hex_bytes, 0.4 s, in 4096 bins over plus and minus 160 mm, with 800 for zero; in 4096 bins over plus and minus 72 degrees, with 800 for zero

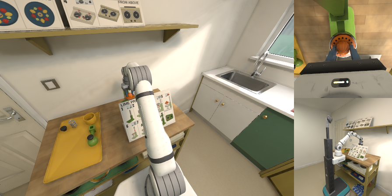R -156 550 724, -2 100 2, 86 0 51, 42. Base. Camera 726, 0 63 78, 100 0 0

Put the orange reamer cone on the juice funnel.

7FD80385F800800800A55800800800
